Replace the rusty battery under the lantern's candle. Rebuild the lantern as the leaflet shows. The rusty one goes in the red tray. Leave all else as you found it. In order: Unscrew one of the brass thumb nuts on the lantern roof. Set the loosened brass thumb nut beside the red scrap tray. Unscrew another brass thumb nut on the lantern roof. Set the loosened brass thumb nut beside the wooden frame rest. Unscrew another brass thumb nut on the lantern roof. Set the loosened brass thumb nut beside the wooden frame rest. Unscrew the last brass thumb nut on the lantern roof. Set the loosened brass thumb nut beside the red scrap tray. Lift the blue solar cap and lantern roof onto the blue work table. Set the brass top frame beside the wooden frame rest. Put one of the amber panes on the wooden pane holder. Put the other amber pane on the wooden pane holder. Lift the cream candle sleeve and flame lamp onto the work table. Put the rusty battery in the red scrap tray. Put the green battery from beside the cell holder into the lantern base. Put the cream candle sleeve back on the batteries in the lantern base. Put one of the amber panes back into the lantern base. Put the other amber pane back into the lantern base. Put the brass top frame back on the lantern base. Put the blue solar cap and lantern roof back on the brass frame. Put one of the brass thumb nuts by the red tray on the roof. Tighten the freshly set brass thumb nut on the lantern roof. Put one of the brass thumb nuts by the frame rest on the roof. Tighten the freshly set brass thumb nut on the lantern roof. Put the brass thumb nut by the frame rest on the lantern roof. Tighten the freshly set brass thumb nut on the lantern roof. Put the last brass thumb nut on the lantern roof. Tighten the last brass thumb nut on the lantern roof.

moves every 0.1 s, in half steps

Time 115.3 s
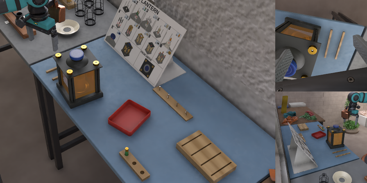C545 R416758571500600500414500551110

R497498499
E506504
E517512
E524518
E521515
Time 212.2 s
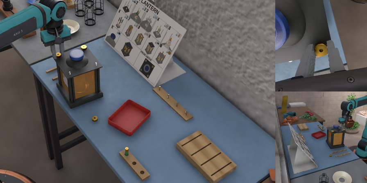C545 R428777576500600500419500442022

R498494499500356500500
R499494499500356500500
R499494498500368500500
R499496498500410500500
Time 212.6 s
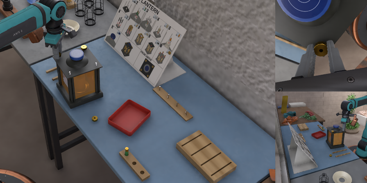C545 R428776575500600500485500401022

hold
R498498498500486500500
R498498498
hold
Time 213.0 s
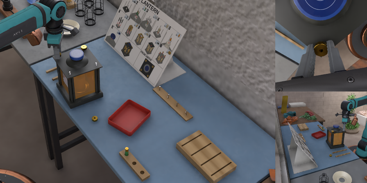C545 R428776576500600500497500400022

hold
R498484498
R498466498
R500446504500506500500
R502434512500514500500
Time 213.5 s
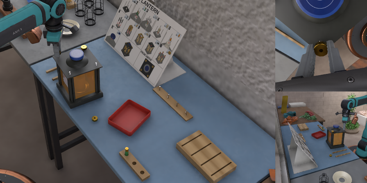C545 R428772576500600500496500400022

R505450534500538500500
R510476558500564500500
R513514583500590500500
R516544601500608500500
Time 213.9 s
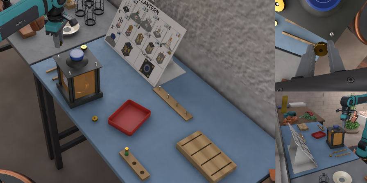C545 R430767584500600500466500406022

R519566610502622499500
R519582616503628501500
R518592617503632500500
R519598618503632500500
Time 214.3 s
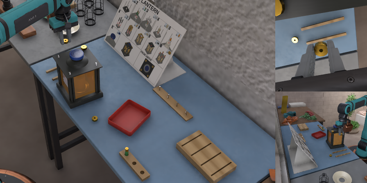C545 R433779603500600500413500452022

R517600617501632498500
R519600616501632498500
R518602615502632500500
R520606615502630500500
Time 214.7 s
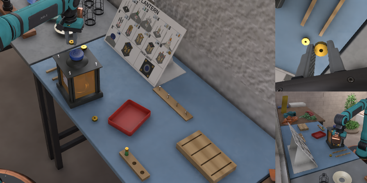C545 R436796622500600499403500525022

R518608607502622499500
R513610587502598499500
R509602560502568499500
R505582531501538499500
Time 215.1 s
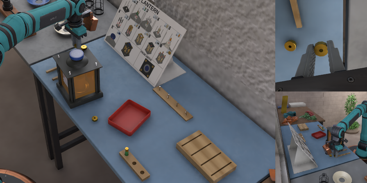C545 R439814638500600500435500576022

R502560510
R500534500
hold
hold
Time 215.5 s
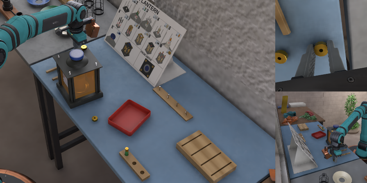C545 R439822639500600500441500581022

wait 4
R501498498
hold
hold
hold
R498496499500500500514
hold
